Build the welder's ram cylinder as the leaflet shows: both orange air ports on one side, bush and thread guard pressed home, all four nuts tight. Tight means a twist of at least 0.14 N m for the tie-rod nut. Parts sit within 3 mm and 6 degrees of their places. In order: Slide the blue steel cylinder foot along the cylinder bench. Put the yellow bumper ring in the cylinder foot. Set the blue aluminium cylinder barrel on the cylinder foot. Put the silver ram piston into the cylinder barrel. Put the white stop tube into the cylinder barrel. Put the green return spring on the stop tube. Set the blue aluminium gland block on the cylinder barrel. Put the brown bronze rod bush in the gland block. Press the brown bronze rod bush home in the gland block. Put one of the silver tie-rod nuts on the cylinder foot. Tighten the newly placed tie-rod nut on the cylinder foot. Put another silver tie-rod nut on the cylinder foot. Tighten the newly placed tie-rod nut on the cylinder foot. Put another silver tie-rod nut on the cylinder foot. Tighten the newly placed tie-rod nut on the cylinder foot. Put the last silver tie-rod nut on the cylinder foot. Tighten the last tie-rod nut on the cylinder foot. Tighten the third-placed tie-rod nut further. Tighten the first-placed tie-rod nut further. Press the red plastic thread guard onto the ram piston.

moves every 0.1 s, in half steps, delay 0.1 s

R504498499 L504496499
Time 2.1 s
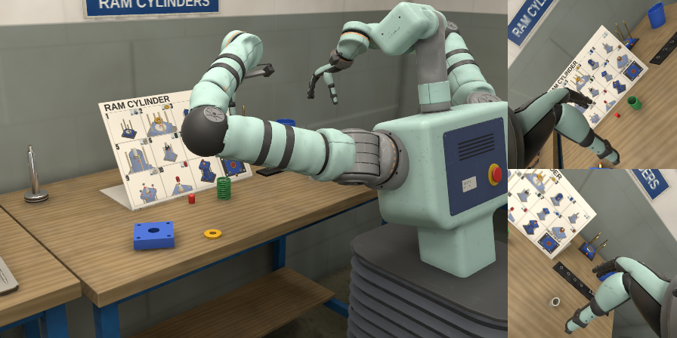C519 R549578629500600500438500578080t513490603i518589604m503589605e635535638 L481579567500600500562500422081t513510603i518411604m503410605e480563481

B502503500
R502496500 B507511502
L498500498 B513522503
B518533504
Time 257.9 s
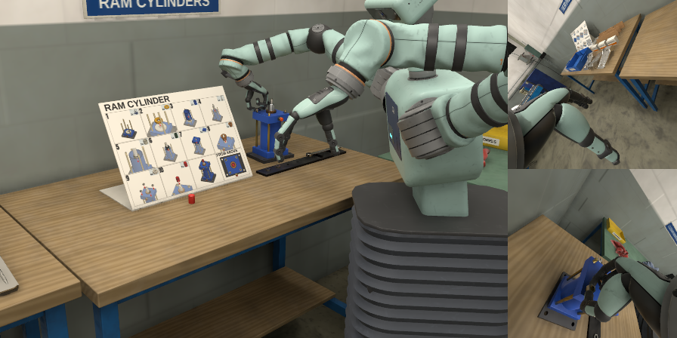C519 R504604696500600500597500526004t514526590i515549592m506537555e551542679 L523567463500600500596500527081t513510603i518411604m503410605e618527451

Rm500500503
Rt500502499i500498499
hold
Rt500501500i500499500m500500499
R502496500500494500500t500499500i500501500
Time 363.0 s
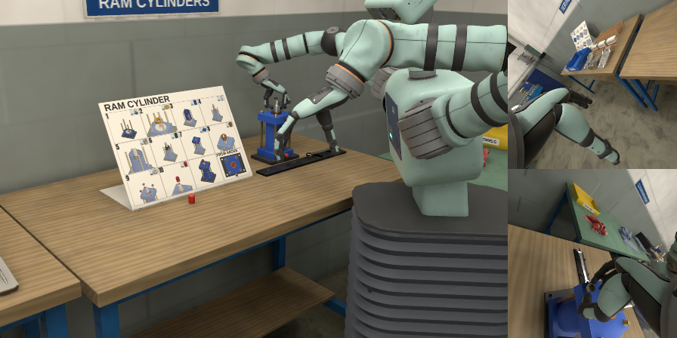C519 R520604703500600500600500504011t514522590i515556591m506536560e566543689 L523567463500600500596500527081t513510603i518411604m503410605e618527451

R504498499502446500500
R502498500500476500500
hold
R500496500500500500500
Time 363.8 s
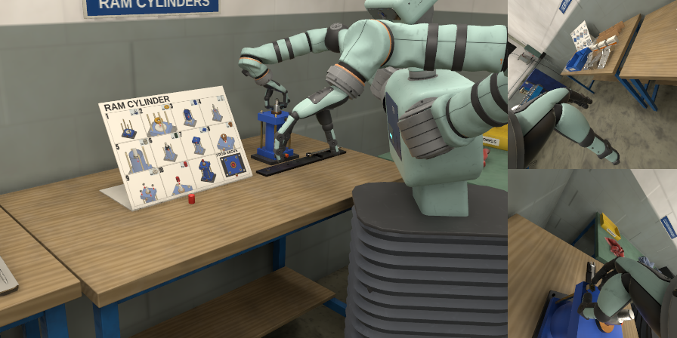C519 R520604703500600500596500526010t515523590i514555592m506536562e568541690 L523567463500600500596500527081t513510603i518411604m503410605e618527451

R502496500500510500500t500504500i501495500
R500496500500510500500t500502500i500497500
R502498500500530500500
R502498500500554500500t500502500
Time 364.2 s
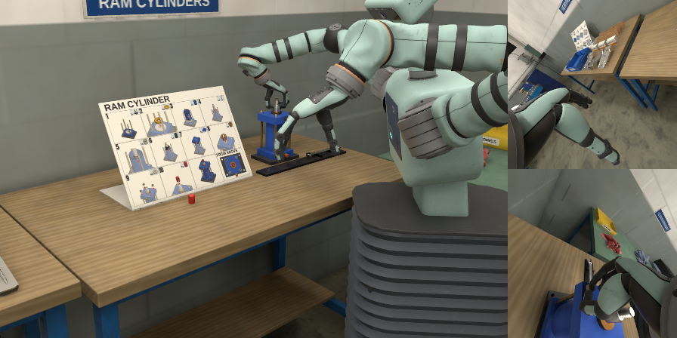C519 R520604703500600500599500512004t514527591i515551592m506536562e567542689 L523567463500600500596500527081t513510603i518411604m503410605e618527451

R502498500500570500500t501501498i501496498
R500498500500578500500t501508495i502490494m500500498
R500498500500582500500t502513492i503485491m500500497
R502496500500582502500t501510494i502489493
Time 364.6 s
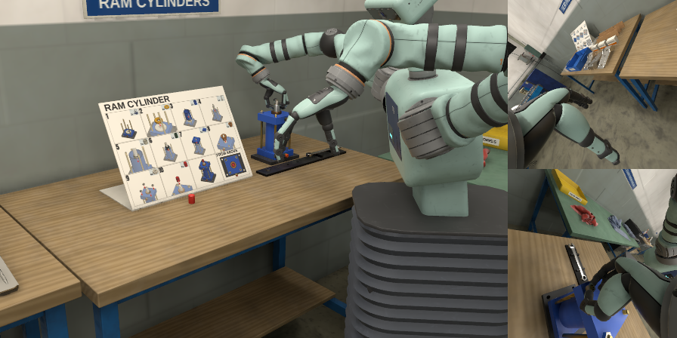C519 R520604703500600500590500456001t514528589i515549591m506536560e565547690 L523567463500600500596500527081t513510603i518411604m503410605e618527451

R502496500500576502500t502509496i502490495m500500497
R502496500500564500500t501507497i501492496m500500497
R502496500500538500500t501506498i501493498
Rt501505498i501494498m500500497
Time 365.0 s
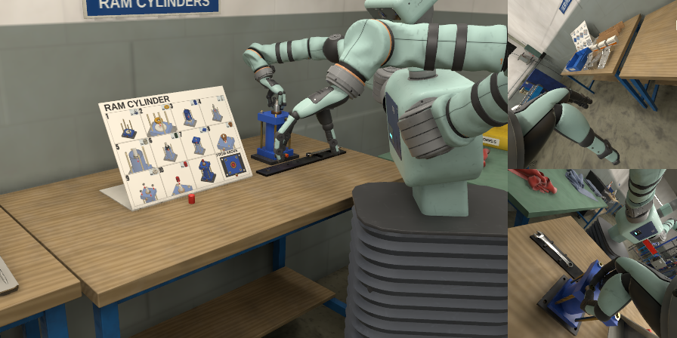C519 R520604703501600500561500421002t514528590i515548591m506537557e569550693 L523567463500600500596500527081t513510603i518411604m503410605e618527451

Rt501504498i501495498
Rt502503499i501496498m500500498
R502496500t501502500i500497499m500501498
Rt501501499i500498499m500501500
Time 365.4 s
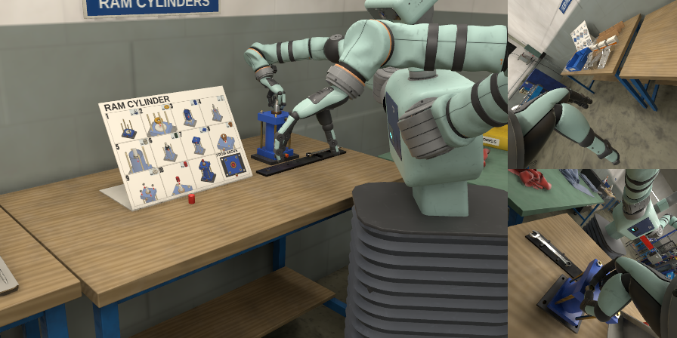C519 R520604703500600500560500420003t514527590i515549592m506537554e569550693 L523567463500600500596500527081t513510603i518411604m503410605e618527451

Rt500501499i500499499
Ri500499500m500499501
R502498500500484500500t500499500i500501500
R504498497500456500500i500501500e476486487
R504498497500432500500t500497500i500502499
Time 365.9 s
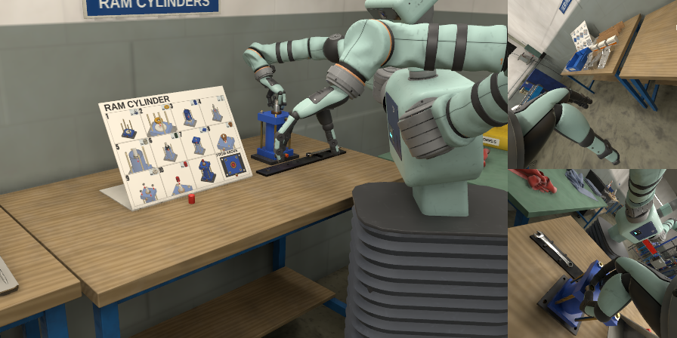C519 R520604703500600500572500431005t514526590i515550592m506536555e567549692 L523567463500600500596500527081t513510603i518411604m503410605e618527451

R502496498500420500500t500497500i500503499
R504496497500416500500t500495500i500506500m500500503
R504496499500414500500t500498500i499505500m500500505
R504496499500416500500m500500505
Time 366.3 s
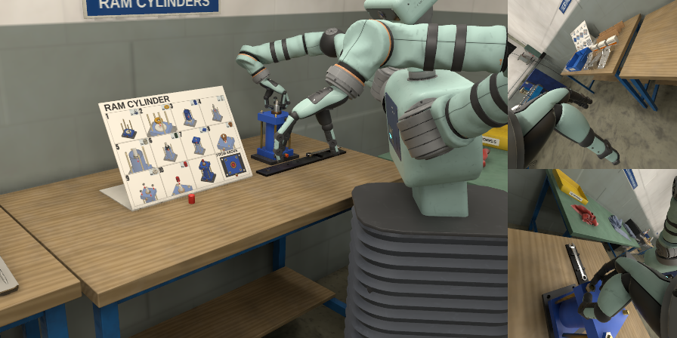C519 R520604703500600500599500487011t514522590i515555592m506536557e565544689 L523567463500600500596500527081t513510603i518411604m503410605e618527452

R504496499500424500500m500500504
R502496500502446500500m499500503
R502496500502476500500
hold
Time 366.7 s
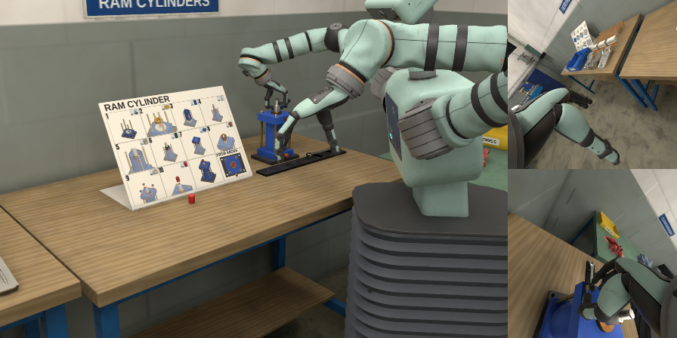C519 R520604703500600500596500528011t514522590i514557592m505536562e568541689 L523567463500600500596500527081t513510603i518411604m503410605e618527451

hold
hold
hold
R502498500500506500500t501505500i501495500
R502498500500512500500
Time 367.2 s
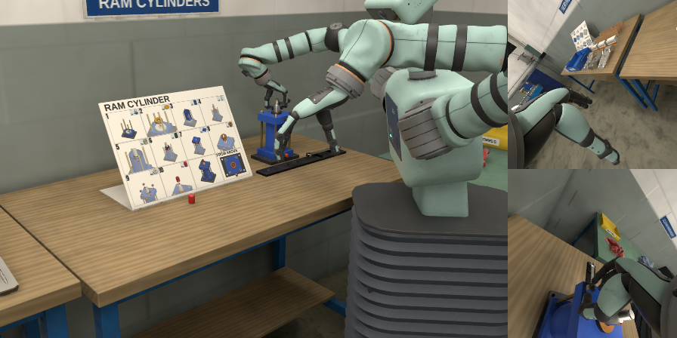C519 R520604703500600500597500526011t514523590i514556592m505536562e567541689 L523567463500600500596500527081t513510603i518411604m503410605e618527451

R502496498500510502500t500504500
R502496500500508502500i500496500
R502498500500528500500t500501500
R502498500500556500500t500501500
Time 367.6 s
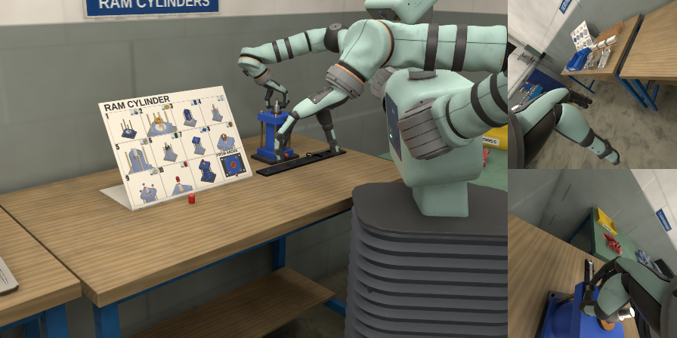C519 R520604703500600500599500513004t515527590i515551592m505536562e566542689 L523567463500600500596500527081t513510603i518411604m503410605e618527451

R500498500500572500500t500498500
R500498500500578500500t501505497i502493496m500501499
R502498500500582500500t502512494i503487492m501500498
R502498500500582500500t502514493i503485491m501500497
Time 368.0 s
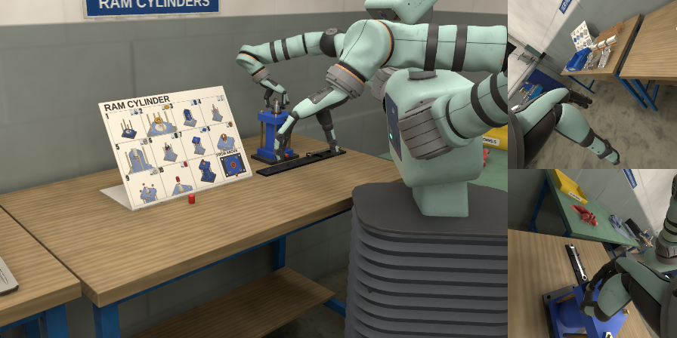C519 R520604703500600500589500455003t514527590i516549591m505537561e565546690 L523567463500600500596500527081t513510603i518411604m503410605e618527451

R502496500500574502500i502487493
R502496502500564502500t502511495i502489495m500500497
R502496500498538500500t502510496i502491496
Rt502508497i500493497m500500497
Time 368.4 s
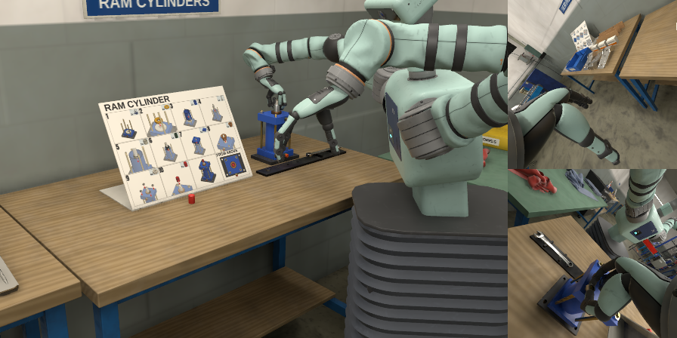C519 R520604703500600500561500420001t514528590i518548591m506536558e569550693 L523567463500600500596500527081t513510603i518411604m503410605e618527452

R502496500500502502500t502505498i499495498
Rt502500500i498499500m500500497
Rt501498500i499501500m500501498
R502498500500498500500m500501500
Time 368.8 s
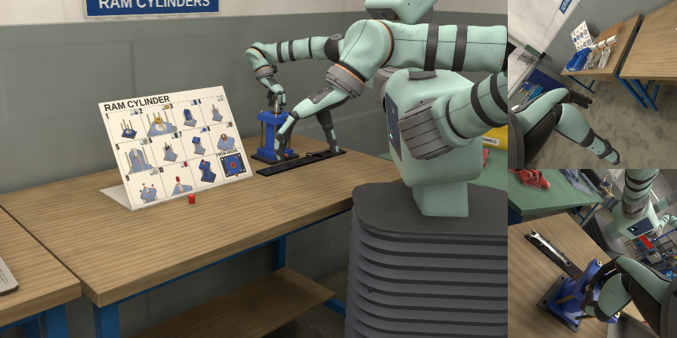C519 R520604703500600500560500420004t514526590i516549592m506537554e569550693 L523567463500600500596500527081t513510603i518411604m503410605e618527451

Rt500501500i500499500m500500501
R502498498500494500500i500499500
R502498498500470500500t499500500i501500500
R502498498500442500500t499499500i500502500
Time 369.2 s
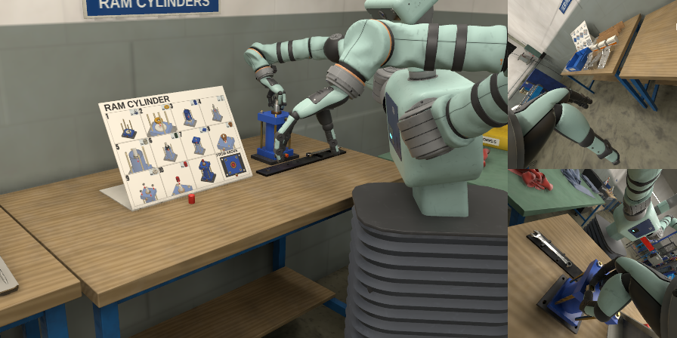C519 R520604703500600500568500427004t515526590i516550592m506537555e568549692 L523567463500600500596500527081t513510603i518411604m503410605e618527451

R504498497500426500500t499498500
R504496497500418500500t499494501i499506500m500500501
R504496499500414500500t500494501i499506499m500500504
R504496499502414500500t500498500m500500505
